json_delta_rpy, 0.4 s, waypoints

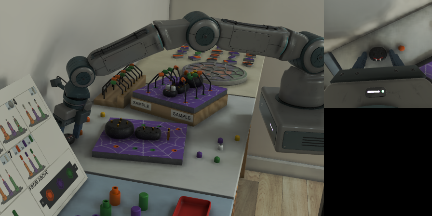R 780 202 817, 22 -13 -97, -50 -87 0, 66. Base. Camera 465 1450 1419, 3 -93 -36, -100 -5 5

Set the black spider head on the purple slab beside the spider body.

{"arm": {"position": {"x": 0.1, "y": 0.0, "z": 0.3}, "grip": 0.25}}
